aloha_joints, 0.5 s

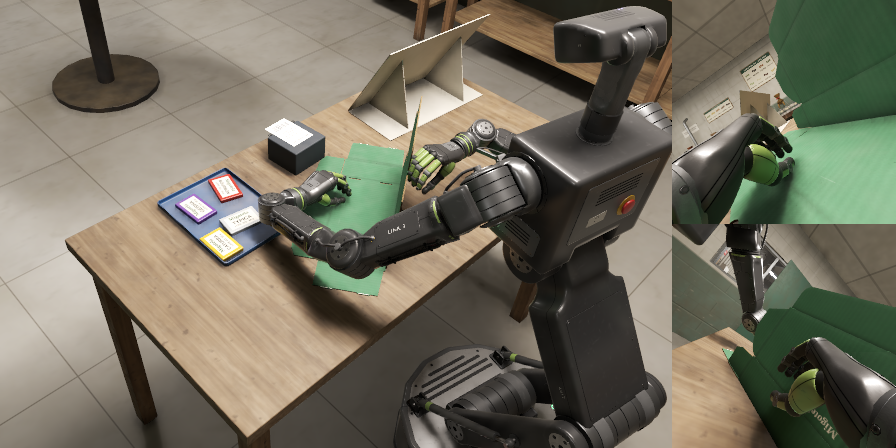R joints 27 21 -44 102 103 -54 -64, 347 96 904, -9 72 -69, -9 69 72, 30, tips 15 24 125, 21 69 126, 4 69 125, -13 70 121, -27 71 109. L joints 34 37 -27 50 129 -86 -95, 490 232 820, 3 -72 -69, -20 67 -71, 7, tips 16 -38 123, 21 -60 126, 4 -60 125, -12 -60 122, -28 -61 110. Torso joints 401. Base. Camera -546 963 1921, 60 -41 -69, -53 -85 5
[0.595, 0.645, -0.478, 0.880, 2.257, -1.509, -1.655, 0.07, 0.016, -0.038, 0.123, 0.021, -0.060, 0.126, 0.004, -0.060, 0.125, -0.012, -0.060, 0.122, -0.028, -0.061, 0.110, 0.470, 0.360, -0.771, 1.786, 1.796, -0.943, -1.124, 0.31, 0.015, 0.024, 0.125, 0.021, 0.069, 0.126, 0.004, 0.069, 0.125, -0.013, 0.070, 0.121, -0.027, 0.071, 0.109, 0.401, 0.000, 0.000, 0.000]

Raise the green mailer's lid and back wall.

[0.598, 0.634, -0.486, 0.853, 2.245, -1.512, -1.671, 0.40, 0.008, -0.006, 0.126, 0.021, -0.059, 0.125, 0.004, -0.059, 0.125, -0.012, -0.060, 0.122, -0.028, -0.061, 0.110, 0.640, 0.283, -0.839, 1.701, 1.685, -0.960, -0.966, 0.31, 0.015, 0.024, 0.124, 0.021, 0.069, 0.126, 0.004, 0.069, 0.125, -0.013, 0.070, 0.121, -0.028, 0.072, 0.109, 0.401, 0.000, 0.000, 0.000]
